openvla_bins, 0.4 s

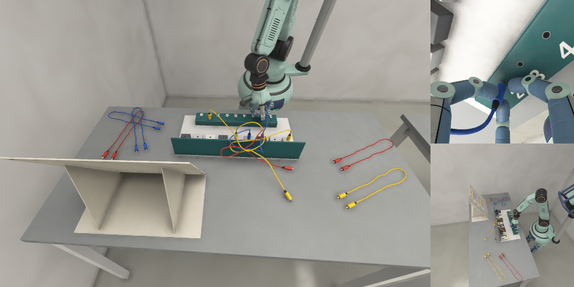R 218 -127 951, 23 73 65, 3 -67 74, 16, tips 0 -14 132, 16 8 141, -13 8 132. Base. Camera 688, -2 -67 -74

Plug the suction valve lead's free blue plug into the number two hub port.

128 132 131 128 127 129 0 128 128 128 128 128 128 128 128 128 128 128 128
